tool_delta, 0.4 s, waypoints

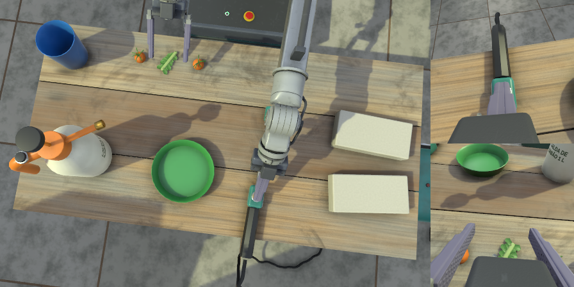R -122 840 353, -10 62 -78, -99 0 13, 80. L 112 864 -15, -13 72 -68, -98 0 19, 0. Camera 923, 0 99 14, 100 0 0

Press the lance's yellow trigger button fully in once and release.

R500500500500500500500 L503501467500517500540
